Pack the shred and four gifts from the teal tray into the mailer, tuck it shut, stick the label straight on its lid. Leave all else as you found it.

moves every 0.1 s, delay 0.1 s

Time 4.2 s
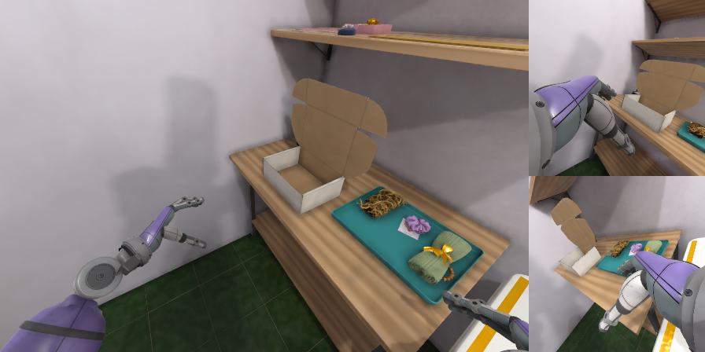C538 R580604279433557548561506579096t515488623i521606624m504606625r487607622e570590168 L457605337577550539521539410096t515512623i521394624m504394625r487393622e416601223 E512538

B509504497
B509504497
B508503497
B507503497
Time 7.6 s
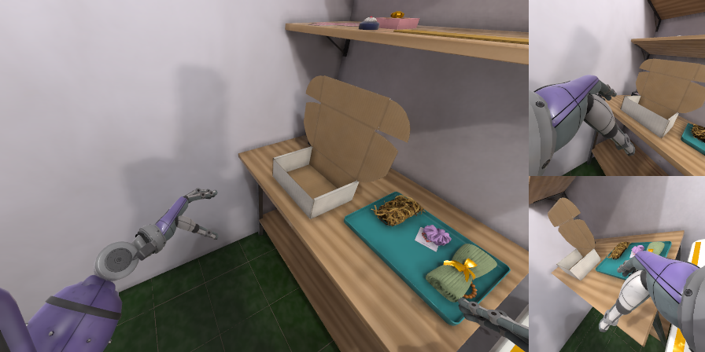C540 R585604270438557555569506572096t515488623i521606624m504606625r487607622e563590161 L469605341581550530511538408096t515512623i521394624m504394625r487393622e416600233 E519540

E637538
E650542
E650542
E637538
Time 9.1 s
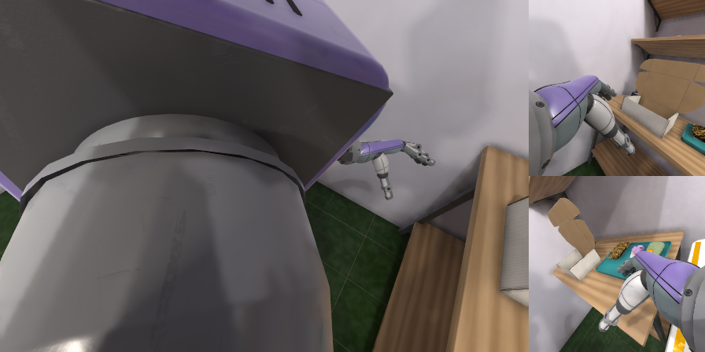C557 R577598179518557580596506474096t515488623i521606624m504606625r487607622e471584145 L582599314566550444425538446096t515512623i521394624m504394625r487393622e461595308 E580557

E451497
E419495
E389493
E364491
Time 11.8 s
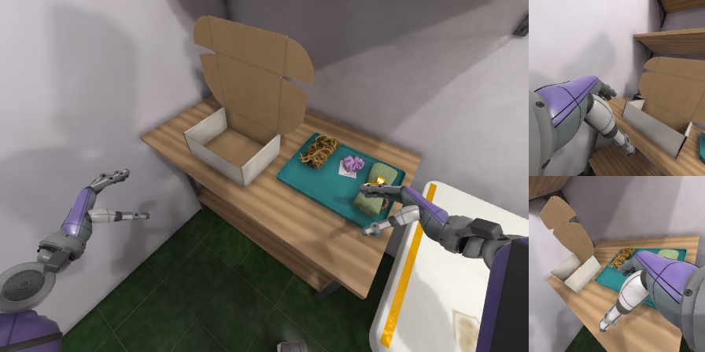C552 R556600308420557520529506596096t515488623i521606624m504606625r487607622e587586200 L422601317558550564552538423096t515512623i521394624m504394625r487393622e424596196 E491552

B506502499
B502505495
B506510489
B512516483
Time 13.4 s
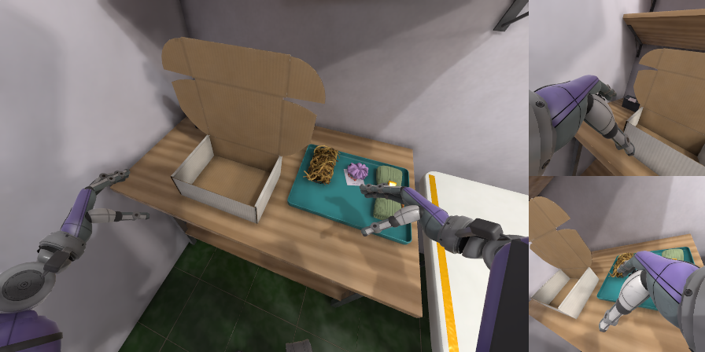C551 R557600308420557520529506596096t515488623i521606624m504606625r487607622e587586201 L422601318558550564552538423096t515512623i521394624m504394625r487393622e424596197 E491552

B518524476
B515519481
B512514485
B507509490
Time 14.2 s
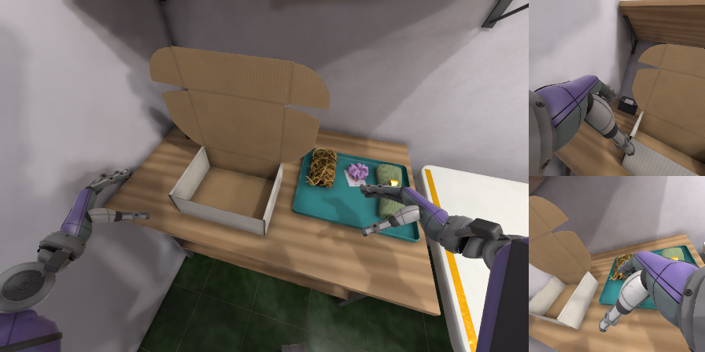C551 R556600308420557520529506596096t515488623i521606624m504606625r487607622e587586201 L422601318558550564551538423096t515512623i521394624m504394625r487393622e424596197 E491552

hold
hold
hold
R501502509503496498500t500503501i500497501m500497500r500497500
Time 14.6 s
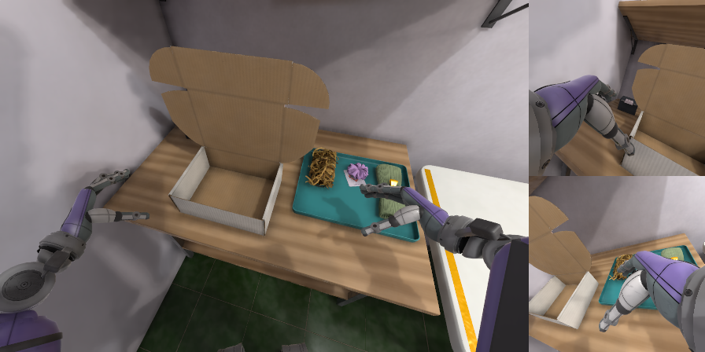C551 R556600308420557520529506596096t515488623i521606624m504606625r487607622e587586201 L422601318558550564552538423096t515512623i521394624m504394625r487393622e424596197 E491552

R500505519507491495500t500505501i500495501m500495500r500495500
R501507530511485491500m500495500r500495500
R501509537514482488500t500505500i500494500m500495500r500495500
R502510541516480485500t500503500i500497500m500499500r500496500
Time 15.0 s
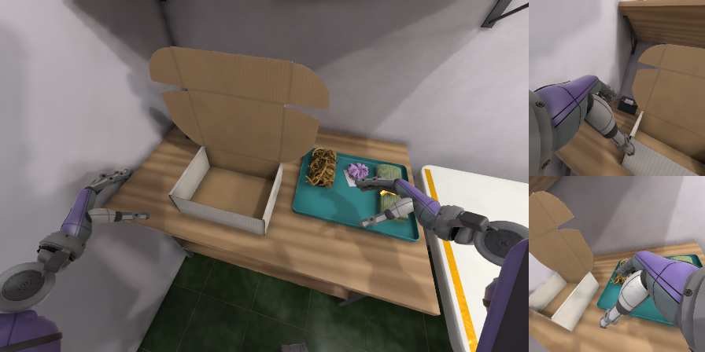C551 R557602315422560516517496598094t515493624i521601625m504602625r488602622e592587209 L422601318558550564552538423096t515512623i521394624m504394625r487393622e424596197 E491552

R502510541516481484500t500512502i500494501m500497500r500497500
R501509539516482483500t500502500i500499500
R501509538516482482500t500507501i500496500
R501509535516483481500t500496499i500502499m500499500
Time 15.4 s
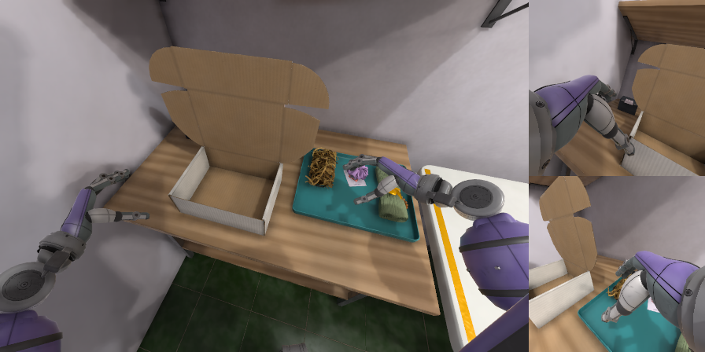C551 R558606332433574511485473595081t515501625i521595626m504598625r488598622e598587231 L422601318558550564552538423096t515512623i521394624m504394625r487393622e424596197 E491552

R500509534516484480500
R498509531515484479500
R498508529515485479500i500501500
R497508526516485478500
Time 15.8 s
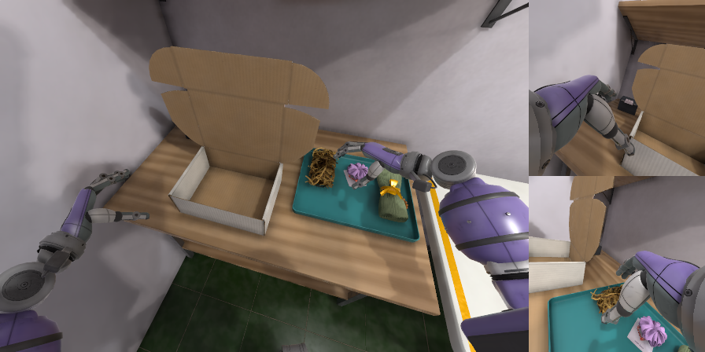C551 R558611346453587514454462580085t515498624i521596625m504597625r488598622e598586248 L422601318558550564552538423096t515512623i521394624m504394625r487393622e424597197 E491552

R495508523515486478500
R493507520515487478500
R492507518515487477500
R491507515514487477500
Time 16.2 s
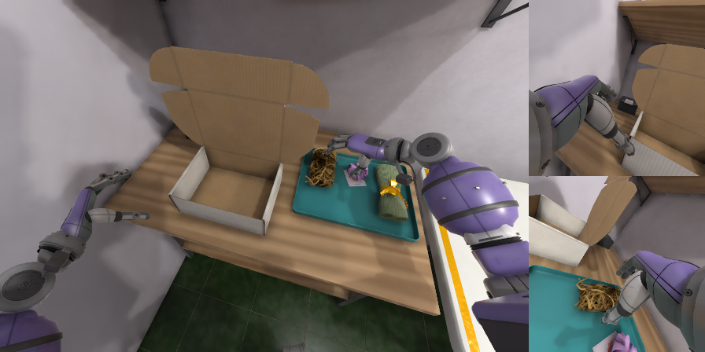C551 R557614357478594527427466560085t515497624i521597625m504597625r488598622e596584259 L422601318558550564552538423096t515512623i521394624m504394625r487393622e424596197 E491552

R490507512514487476500
R488506509514488477500
R487505507512489478500
R489505504510492482500
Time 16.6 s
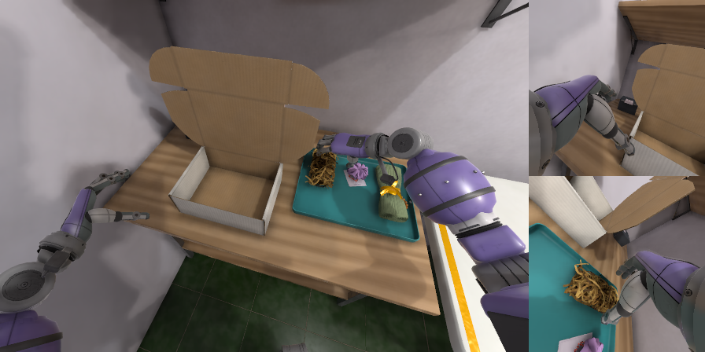C551 R554617363504589545409484538085t515497624i521597625m504597625r488598622e594582264 L422601318558550564552538423096t515512623i521394624m504394625r487393622e424596197 E491552

R491503503508494487500
R496502501504496493500
hold
hold
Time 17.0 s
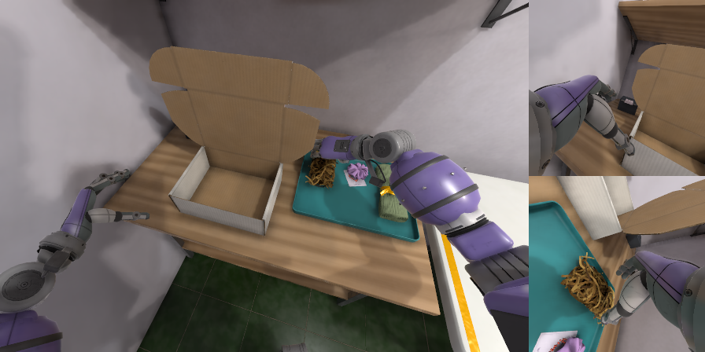C551 R551618365516582555404500528085t515497624i521597625m504597625r488598622e593583265 L422601318558550564552538423096t515512623i521394624m504394625r487393622e424596197 E491552

hold
hold
R500513502
R500525505
R500532505
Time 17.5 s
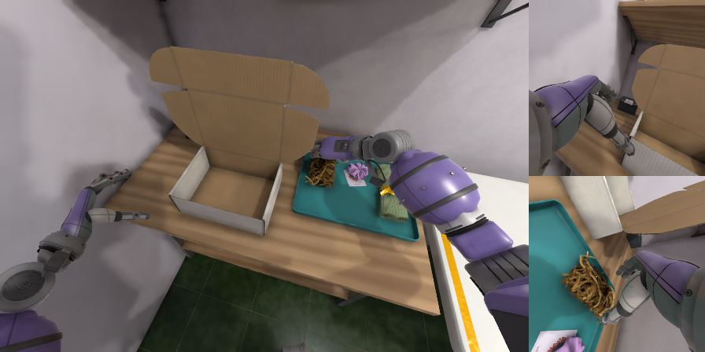C551 R551620365516582555404500528085t515497624i521597625m504597625r488598622e593583266 L422601318558550564552539423096t515512623i521394624m504394625r487393622e424596197 E491552

R501530504
R500528502
R500524500e490508499
R500515499
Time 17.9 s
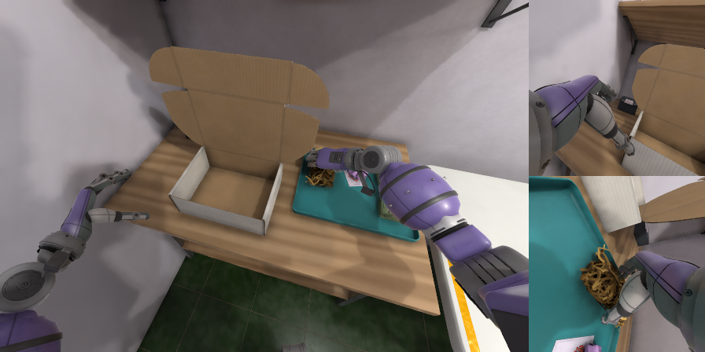C551 R551633367516582555404500528085t515497624i521597625m504597625r488598622e589586266 L422601318558550564552538423096t515512623i521394624m504394625r487393622e424596197 E491552

hold
hold
Rt500503500i500496500m500497500r500497500
Rt500509500i500491500m500492500r500492500
Rt500512500i500487500m500488500r500488500
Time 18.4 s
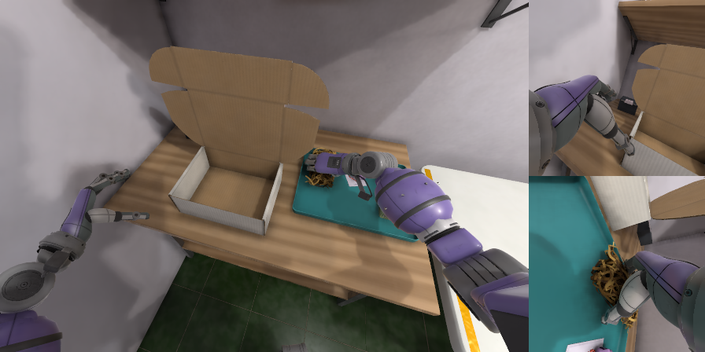C551 R551637367516582555404500528084t515498624i521596625m504597625r488597622e587587265 L422601318558550564552539423096t515512623i521394624m504394625r487393622e424596197 E491552

Rt500512500i500487500m500488500r500488500
Rt500511500i500487500m500488500r500488500
Rt500511500i500488500m500488500r500488500
Rt500510500i500488500m500488500r500488500
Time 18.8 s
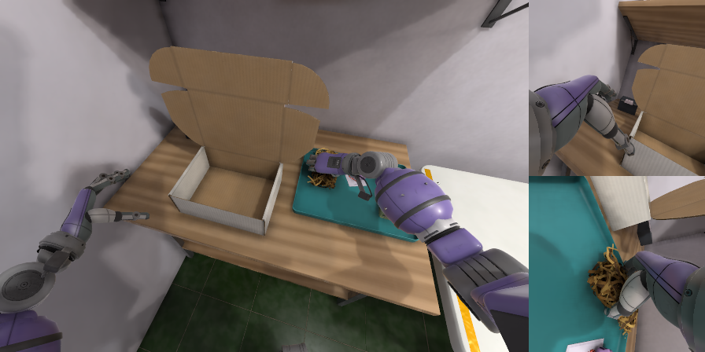C551 R551637367516582555404500528053t515512624i521579625m504582625r488582622e587587265 L422601318558550564552538423096t515512623i521394624m504394625r487393622e424596197 E491552

Rt500509500i500488500m500488500r500488500
Rt500510500i500490500m500488500r500489500
Rt500510500i500495500m500495500r500495500
Rt500500499i500499500r500495500
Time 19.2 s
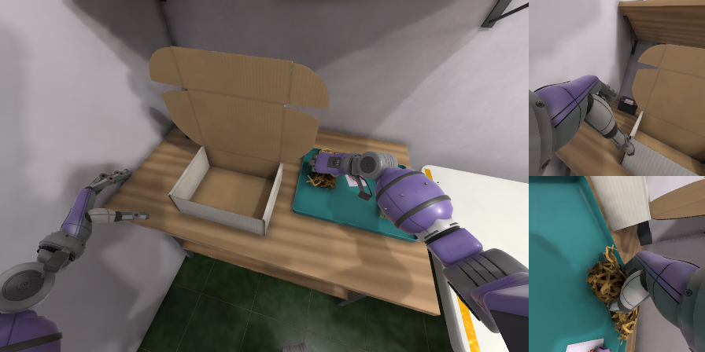C551 R551637367516582555404500528027t515524625i521564625m504566626r488566622e587587265 L422601318558550564552538423096t515512623i521394624m504394625r487393622e424596197 E491552

Rt500504499i500495499m500497499r500492500
Rt500508498i500493499m500495499
Rt501511498i500492498m500495499
Rt501509498m500497499r500497500
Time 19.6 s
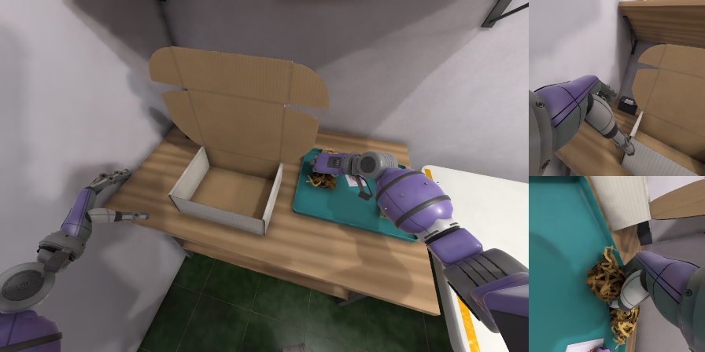C551 R551637367516582555404500528016t515530624i521559625m504562625r488558622e587587265 L422601318558550564552538423096t515512623i521394624m504394625r487393622e424596197 E491552

Rt500507498i500495498m500497499r500497500
Ri500496499
Rt500504499m500498500
Rt500502500i499497500
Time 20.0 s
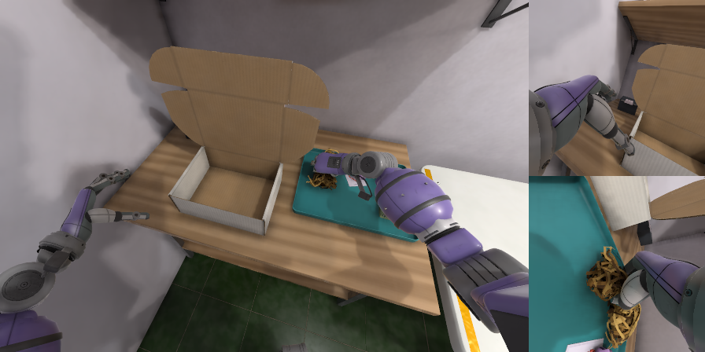C551 R551637367516582555404500528006t515536622i521556624m504558624r488555622e587587265 L422601318558550564552538423096t515512623i521394624m504394625r487393622e424596197 E491552

R500498500t500500501i499499500r500499500
R500488500t500499500r500498500
R500476501r500497500
R500462501t500501500i500499500m500500501
R500455500t500500501
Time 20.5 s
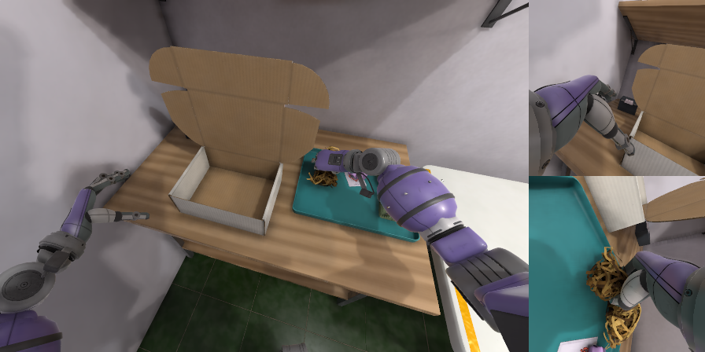C551 R551632367516582555404500528009t515533623i520556625m504558624r487553622e589586266 L422601318558550564552538423096t515512623i521394624m504394625r487393622e424596197 E491552

R500456500
R500466500t500501500m500499500
R501479501i500498500r500499499
R500493500
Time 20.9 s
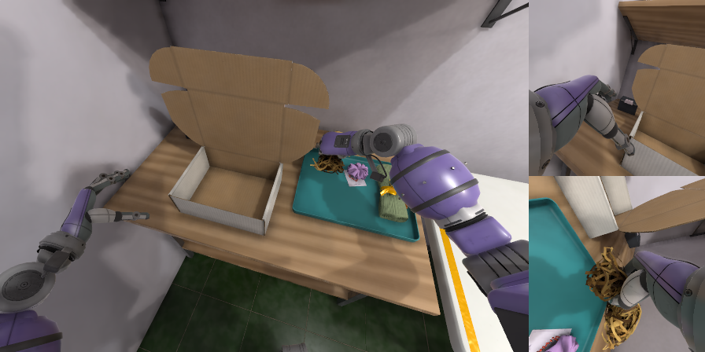C551 R551615367516582555404500528011t515531625i521556625m504558625r487552622e593582268 L422601318558550564552539423096t515512623i521394624m504394625r487393622e424596197 E491552

Rm500499500
Rr500499500
R501500498
R505497488500496499500
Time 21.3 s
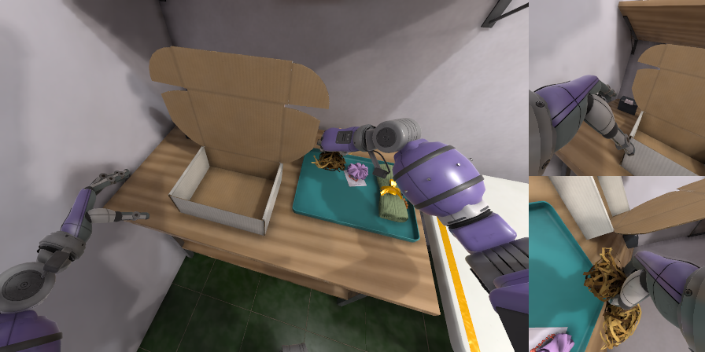C551 R551613367516582555404500528010t515531624i521556625m504557625r487551621e594581268 L422601318558550564552538423096t515512623i521394624m504394625r487393622e424596197 E491552

R510494474501492499500
R516491458501487498500e531485468
R517487445501482497500e538477460
R506483440502478496500e536471461
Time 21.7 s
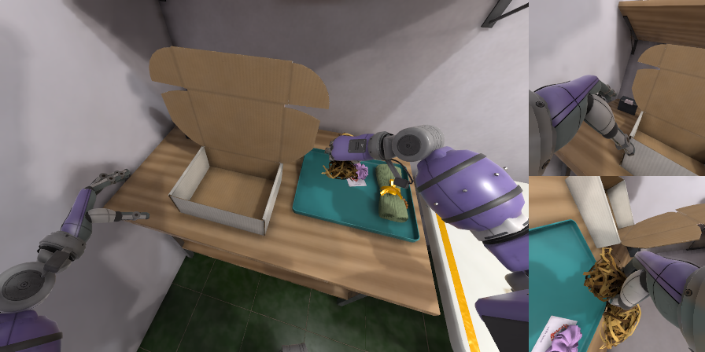C551 R556610354510581558401502515010t515531624i521556625m504557625r487551622e602578260 L422601318558550564551539423096t515512623i521394624m504394625r487393622e424597197 E491552

R491482441502475496500e529472469
R475481446501474496500
R462483454501475496500
R451484465502476496500
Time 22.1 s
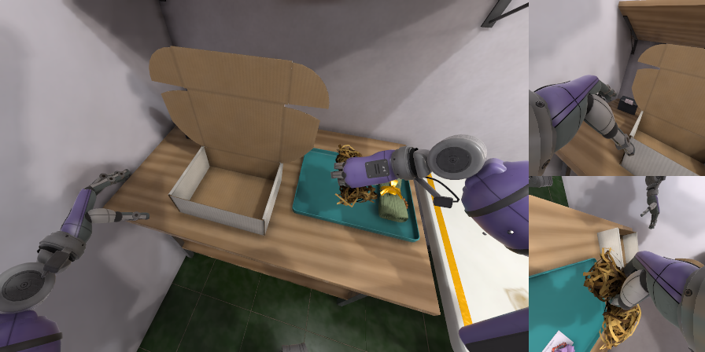C551 R550602330494579561402508480010t515531624i521556625m504557625r487550622e614566247 L422601318558550564552538423096t515512623i521394624m504394625r487393622e424596197 E491552

R443486473501476496500
R439489482501477497500
R437491489501478497500e462529544
R436494495502479497500e452530547
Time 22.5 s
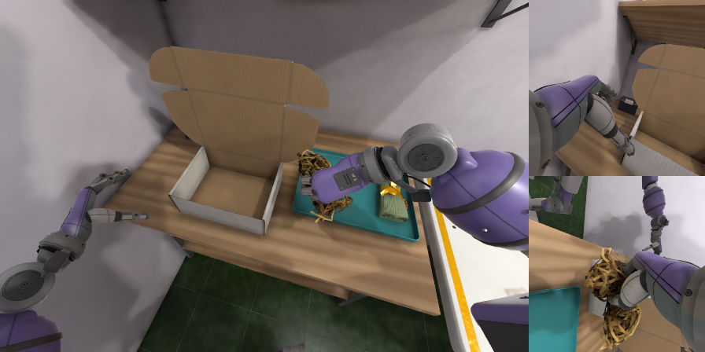C551 R525597320478578559415514449010t515531624i521556625m504557625r487550622e610569257 L422601318558550564552538423096t515512623i521394624m504394625r487393622e424596197 E491552

R436497501502480497500
R436501508501480497500
R435503513501479497500
R439507519502480497500
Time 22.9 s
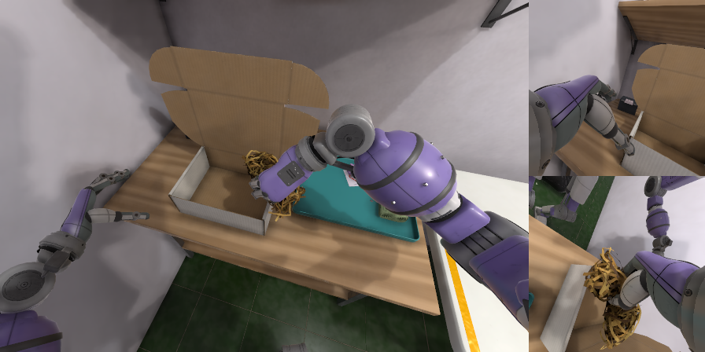C551 R498596321465578552435519427010t515531624i521556625m504557625r487550622e587579277 L422601318558550564552538423096t515512623i521394624m504394625r487393622e424596197 E491552

R441510525502480497500
R445515532502479497500
R452519536502480497500
R466521529502485498500
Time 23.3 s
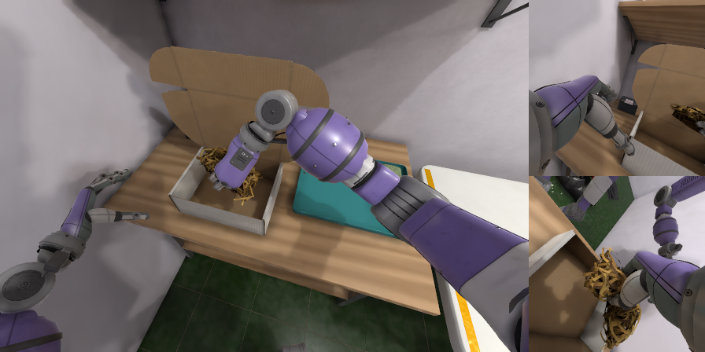C551 R473601332455579541461524411010t515531624i521556625m504557625r487550622e562577294 L422601318558550564552538423096t515512623i521394624m504394625r487393622e424596197 E491552

R478520521501490499500
R491513510
R498505504
hold
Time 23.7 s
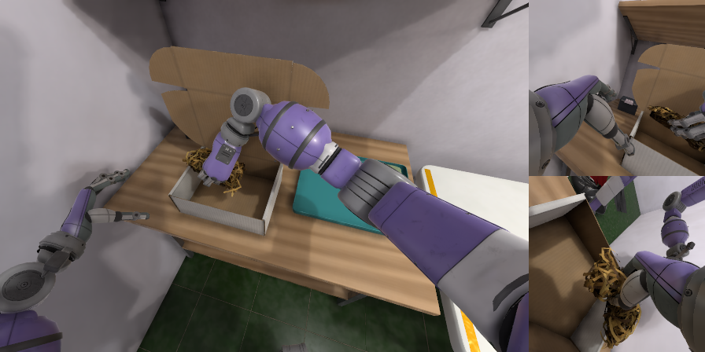C551 R465608339451580536473525407010t515531624i521556625m504557625r487550622e546572299 L422601318558550564552538423096t515512623i521394624m504394625r487393622e424596197 E491552

hold
R500512500
R500526500
R500538500
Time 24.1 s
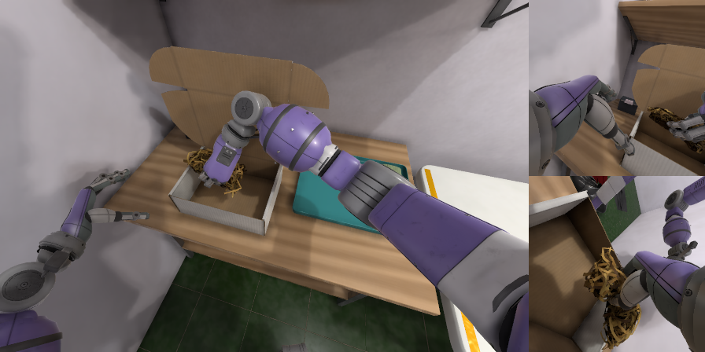C551 R465611339451579537472526407010t515531624i521556625m504557625r487550622e546572299 L422601318558550564552538423096t515512623i521394624m504394625r487393622e424596197 E491552

R500542500
R501541500
R500535500
R500530500
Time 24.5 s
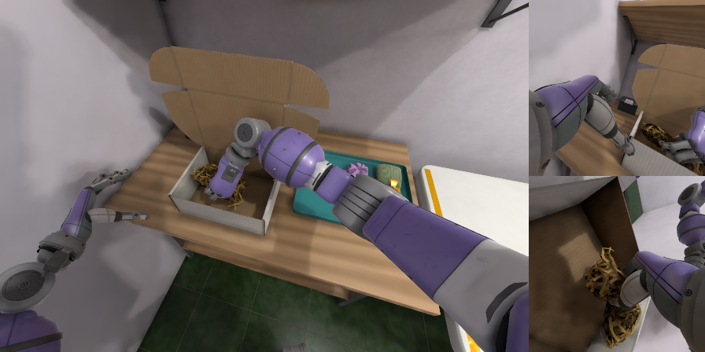C551 R465627339451579536472525407010t515531624i521556625m504557625r487550622e544577295 L422601318558550564552538423096t515512623i521394624m504394625r487393622e424596197 E491552

R500523500
R500513499
hold
R501500500
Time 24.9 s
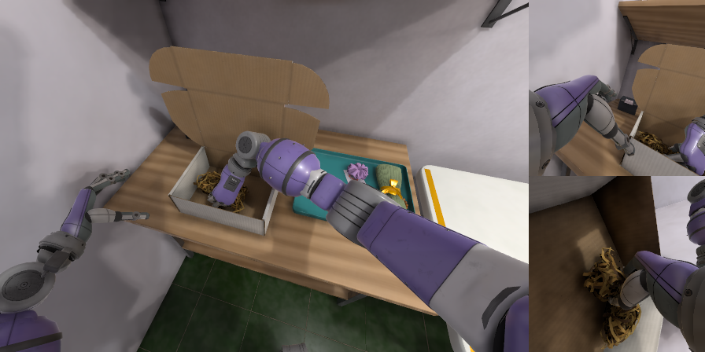C551 R465635339451579537472525407010t515531624i521556625m504557625r487550622e541579293 L422601318558550564552538423096t515512623i521394624m504394625r487393622e424596197 E491552

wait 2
R500500500
Rt499500500i500501500m500502500r500502501
Rt500492500i501511501m500511501r499514502
Rt500484500i501522500m500521500r500525501
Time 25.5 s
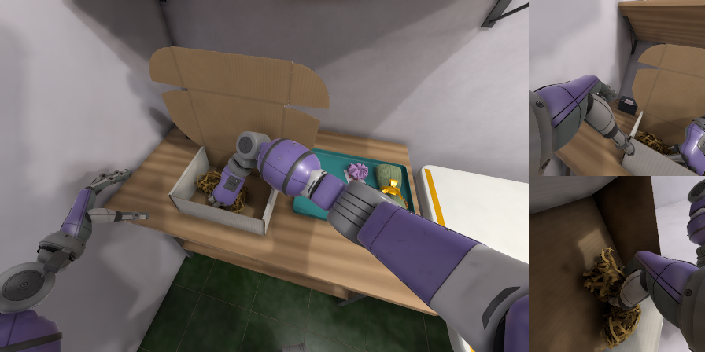C551 R465635339451579537472526407011t515531625i521556625m504557625r487551622e542579293 L422601318558550564552538423096t515512623i521394624m504394625r487393622e424596197 E491552

Rt500483500i500522500m500517500r500526499
Ri500515499m500514499r501516498
Ri500508500r500509499
Ri500506500
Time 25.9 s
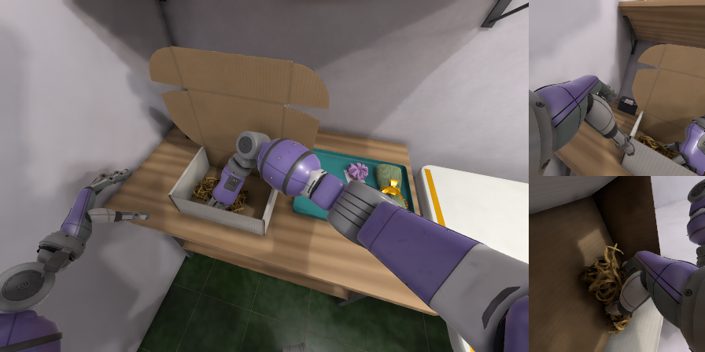C551 R465635339451579537472526407049t515514625i521578626m504578626r487579622e542579293 L422601318558550564552539423096t515512623i521394624m504394625r487393622e424596197 E491552

Ri500506500r500502500
hold
hold
Ri501505500
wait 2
R500489500
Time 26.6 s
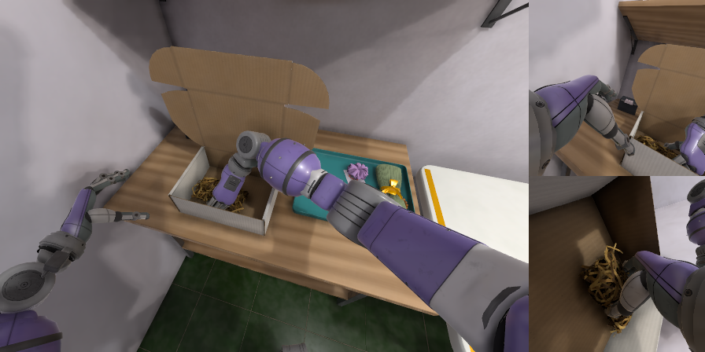C551 R465635339451579537472525407055t515512625i521582625m504582625r487583622e542579293 L422601318558550564552538423096t515512623i521394624m504394625r487393622e424596197 E491552

R500475500
R500462500i500499500
R501458499i500497500
R507455496500503501500i500497500
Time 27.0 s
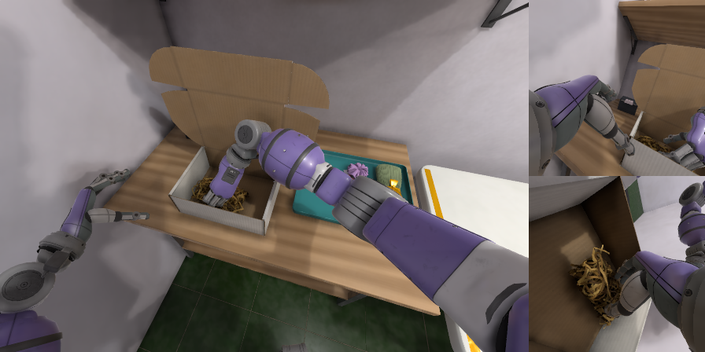C551 R465624339452579537472526408057t515512625i521585625m504582625r487583622e544578295 L422601318558550564552538423096t515512623i521394624m504394625r487393622e424596197 E491552

R514458490499508502500t500496500i500502500m500503500r500503500
R526461482499514502500t500491500i500508500m500509500r500509500
R538462476498519503500t500491500
R549469476498522504500
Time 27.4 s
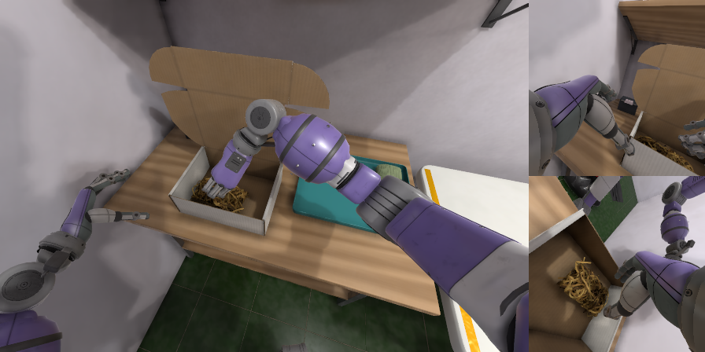C551 R473606334456578543458525413068t515506625i521588625m504588625r487589622e555577294 L422601317558550564552538423096t515512623i521394624m504394625r487393622e424596197 E491552

R555478481497523504500m500502500
R559487487497523504500
R562495492497523504500
R562501497498522504500
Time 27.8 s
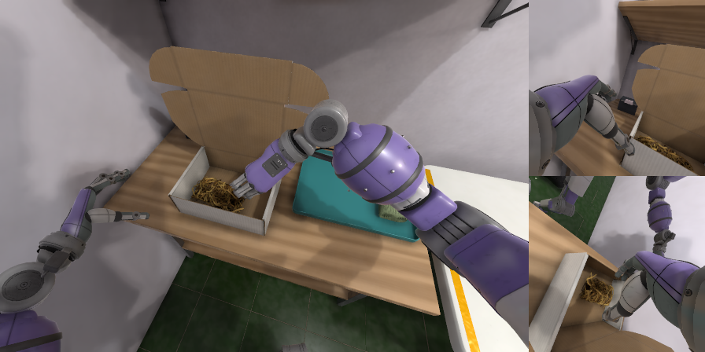C551 R497598327467578554430518431074t515502625i521591625m504591625r487591622e580580283 L422601318558550564551539423096t515512623i521394624m504394625r487393622e424596197 E491552

R563505501498521504500
R562509504498519503500
R562512506498519503500
R561514508498519503500
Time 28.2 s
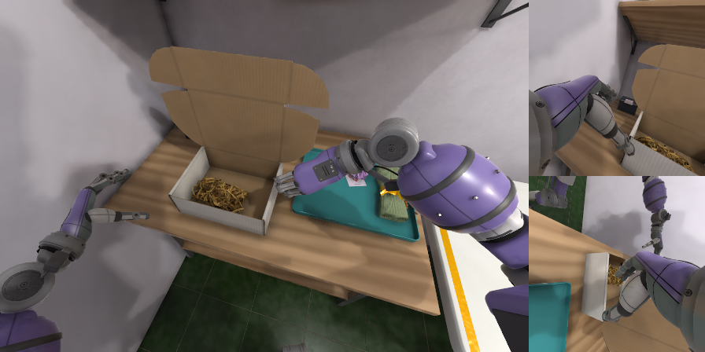C551 R524600328480578559412512454074t515502625i521591625m504591625r487591622e601575265 L422601318558550564551539423096t515512623i521394624m504394625r487393622e424596197 E491552

R561516509498519502500e527480463
R561516510499518502500e520482466
R560517511499517502500e515486470
R560517511499517502500e510491475
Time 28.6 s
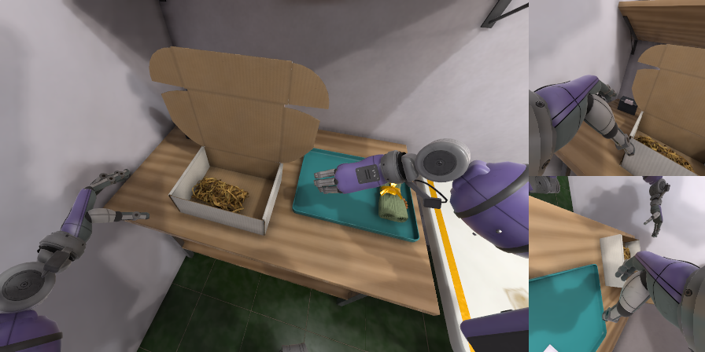C551 R550606332493579561403508478074t515502625i521591625m504591625r487591622e613567249 L422601318558550564551539423096t515512623i521394624m504394625r487393622e424597197 E491552

R561518511498518502500
R560516511498518502500
R560516512499518503500
R559515511499517503500
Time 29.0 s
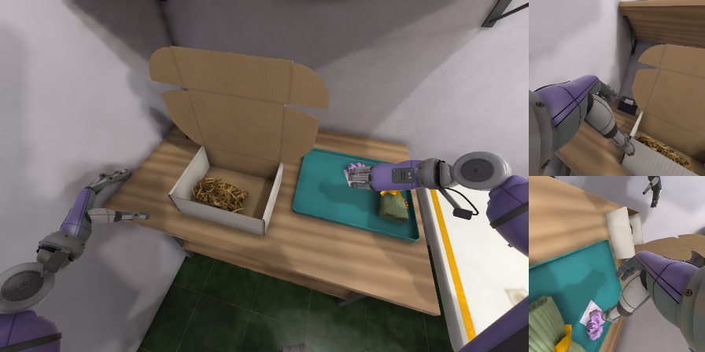C551 R575613336505580559400503504074t515502625i521591625m504591625r487591622e616564240 L422601317558550564552538423096t515512623i521394624m504394625r487393622e424596197 E491552

R558514510498517502500
R546510508498514501500
R533507506499510501500
R518504504500506500500
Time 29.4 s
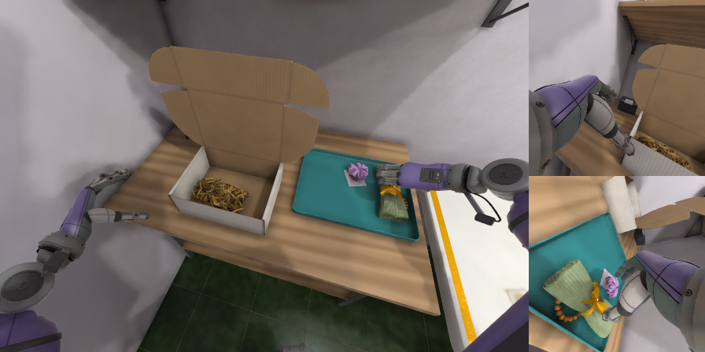C551 R598618340514582555403500525074t515502625i521591625m504591625r487591622e615566237 L422601317558550564552538423096t515512623i521394624m504394625r487393622e424596197 E491552

hold
R500500500
hold
R500502501
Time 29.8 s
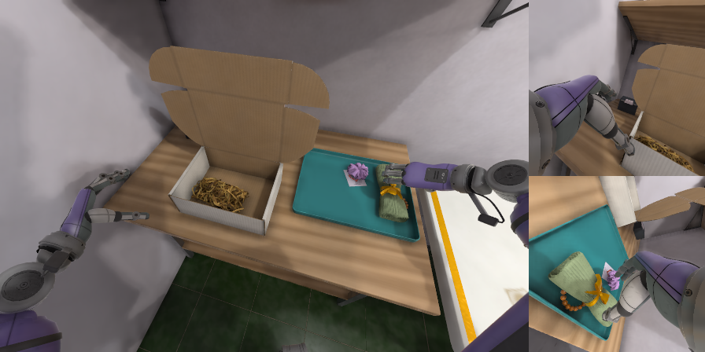C551 R601619340516582555404500529074t515502625i521591625m504591625r487591622e615567237 L422601317558550564552538423096t515512623i521394624m504394625r487393622e424596197 E491552

R501512503
R501523505
R501529505
R501529504
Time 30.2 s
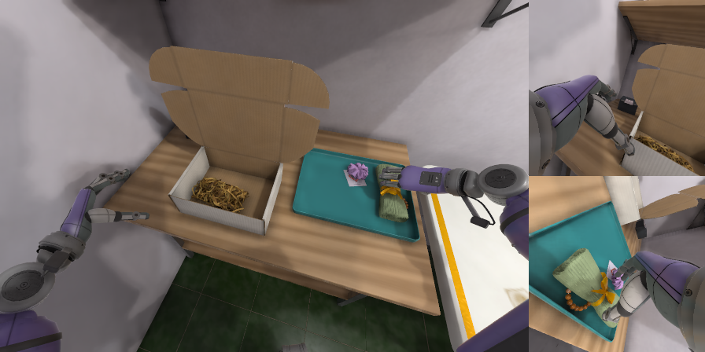C551 R601625342516582555404500528074t515502625i521591625m504591625r487591622e613569239 L422601317558550564552538423096t515512623i521394624m504394625r487393622e424596197 E491552

R500527502
R500523500
R500514499
hold
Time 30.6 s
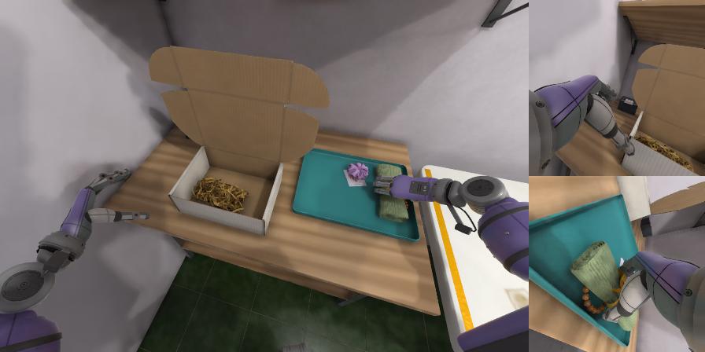C551 R601636342516582555404500528074t515502625i521591625m504591625r487591622e609576242 L422601317558550564552538423096t515512623i521394624m504394625r487393622e424596197 E491552

R500501500
Rt501502500i500497500m500497500r500497500
Rt501507500i500491500m500492500r500492500
Rt501511500i500488500m500488500r500488500
Rt501511500i500488500m500488500r500488500
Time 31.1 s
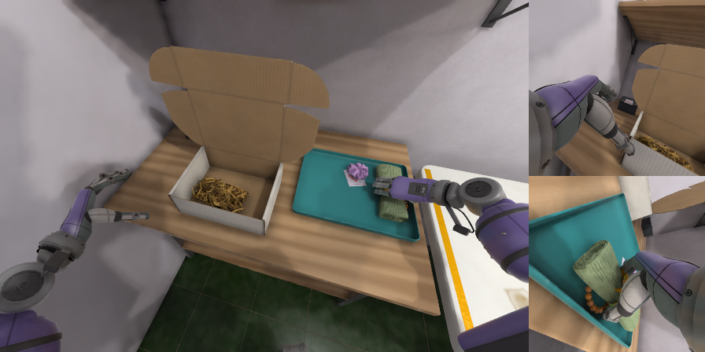C551 R601636342517582555404500528069t514504625i521587625m504588625r487588622e608576242 L422601317558550564552538423096t515512623i521394624m504394625r487393622e424596197 E491552

Rt500496500i500488500m500488500r500488500
Ri500488500m500488500r500488500
Ri500487500m500488500r500488500
Rt501505500i500500499m500501500r500497500
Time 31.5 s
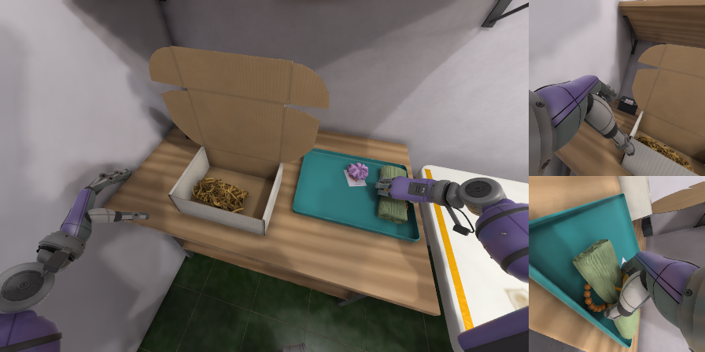C551 R601636342517582555404500528053t514505625i521572626m504572625r487572622e608576242 L422601317558550564552538423096t515512623i521394624m504394625r487393622e424596197 E491552

Rt501515500i499499499m500502499r500500499
Rt501521499i499496498m500500499r500501500
Rt501518499i500493499m500497499r500499500
Rt501516498i500490498m500494499r500495500
